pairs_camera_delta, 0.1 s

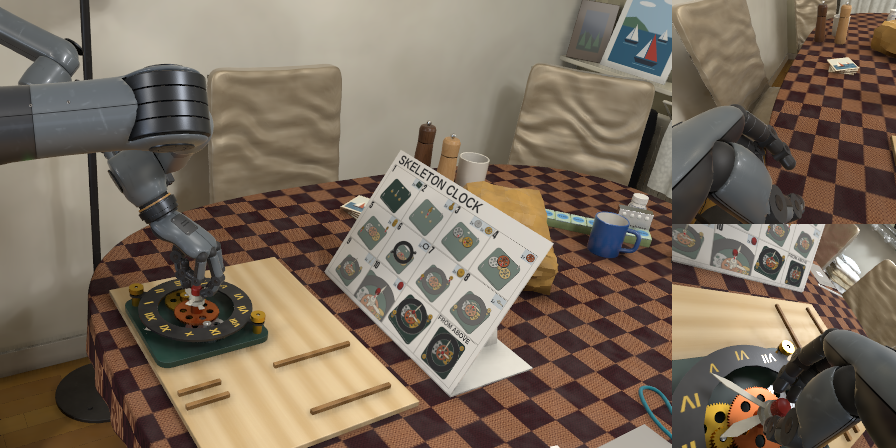R -241 103 1186, -9 89 44, 94 22 -25, 24, tips 17 27 124, 25 68 125, 6 68 124, -13 42 61. L -426 -119 1402, 36 92 14, -38 28 -88, 13, tips 16 -26 123, 25 -67 125, 6 -43 74, -13 -40 67. Base. Camera 736, 11 -89 -44

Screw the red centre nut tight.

R: position x=+0 y=+1 z=-1 rotation rx=+2.7 ry=-24.6 rz=-11.9 grip=-1 thumb thumb_x=+0 thumb_y=+0 thumb_z=+0 index index_x=+0 index_y=-1 index_z=+0 middle middle_x=+0 middle_y=+0 middle_z=+0 ring ring_x=+0 ring_y=-1 ring_z=+4 | L: position x=+0 y=+0 z=-1 rotation rx=+0.1 ry=+0.0 rz=+0.0 grip=+1 thumb thumb_x=+0 thumb_y=+0 thumb_z=+0 index index_x=-1 index_y=+0 index_z=+0 middle middle_x=+0 middle_y=+0 middle_z=+0 ring ring_x=+0 ring_y=+0 ring_z=+0
